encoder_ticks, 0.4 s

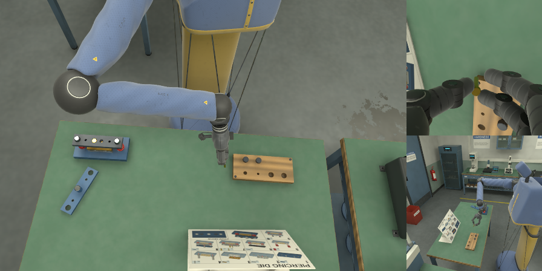R joints 84 36 -113 125 -61 -42 3, 633 -94 144, 40 10 -91, -90 22 -37, 8, tips 0 -11 175, 15 23 178, -15 16 176. Torso joints 934. Base. Camera 1015 -320 1323, -39 13 -91, 15 99 7
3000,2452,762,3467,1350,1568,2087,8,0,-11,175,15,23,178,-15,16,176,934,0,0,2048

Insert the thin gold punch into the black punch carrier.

3026,2583,721,3549,1338,1518,2038,0,0,-8,173,15,23,178,-15,10,173,935,0,0,2048
